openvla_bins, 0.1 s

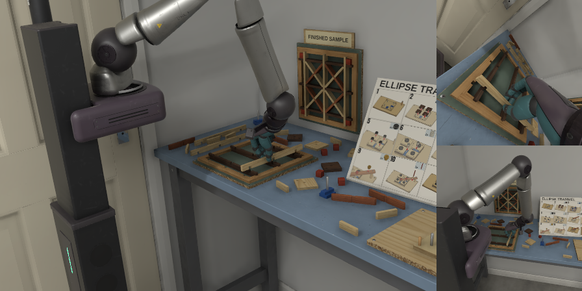R 145 34 1531, 29 80 53, -60 -29 75, 3, tips 15 38 125, 24 57 125, 6 56 125, -10 43 56, -22 42 51. Base. Camera 1508, -8 -93 -35

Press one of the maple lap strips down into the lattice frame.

129 129 129 129 125 126 0 128 128 128 128 128 128 128 128 128 128 128 128 128 128 128 128 128 128
